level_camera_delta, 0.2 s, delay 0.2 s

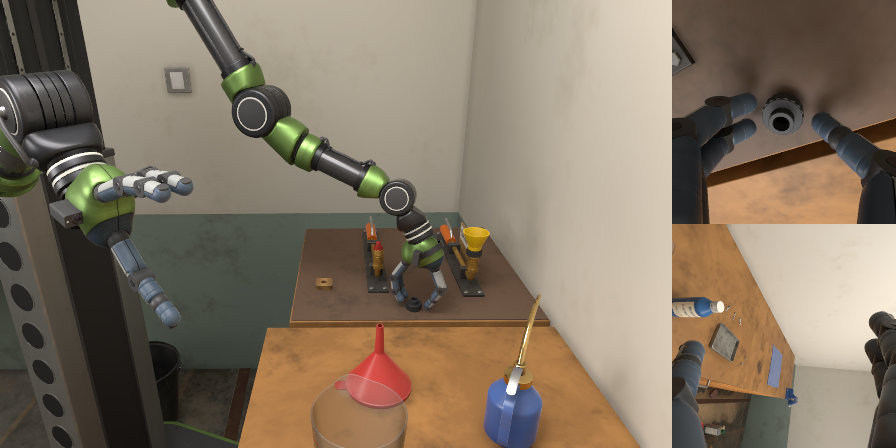R -163 198 414, 76 24 -60, 19 -97 -15, 126, tips 0 -75 146, 12 74 147, -12 74 147. L 170 556 926, -8 100 4, 86 9 -51, 44, tips 0 31 145, 12 -30 147, -12 -30 147. Base. Camera 582, 0 38 93, 100 1 0

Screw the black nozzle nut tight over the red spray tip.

R500500500500500500500t500500500i500500500m500500500 L500507500500500500498t500498500i500502500m500502500 B500500500
